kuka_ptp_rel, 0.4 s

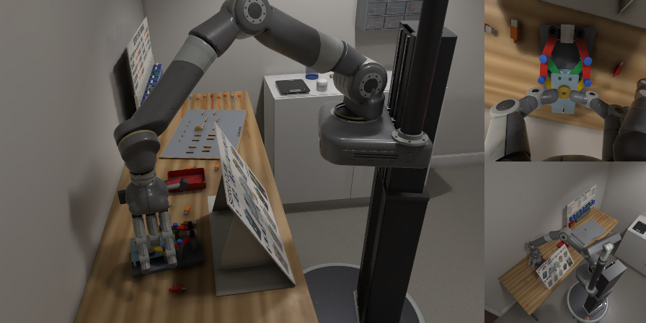R joints -22 54 23 80 -42 60 -78, 582 380 939, 1 -2 -100, -42 91 -2, 18, tips 0 -24 158, 30 125 157, 0 18 160, -30 121 161. Torso joints 850. Base. Camera 222 1142 1611, 14 -86 -50, -99 -14 -4

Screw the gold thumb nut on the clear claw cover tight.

PTP_REL {A1 -2.68, A2 -0.41, A3 -4.26, A4 -0.79, A5 4.80, A6 -0.06, A7 19.74}
GRIP(2.7)
SET_thumb({thumb_x 0.0, thumb_y 5.3, thumb_z -1.3})
SET_index({index_x 0.0, index_y -7.1, index_z 6.1})
SET_middle({middle_x 0.0, middle_y -2.3, middle_z -2.3})
SET_ring({ring_x 0.0, ring_y -5.0, ring_z 4.8})
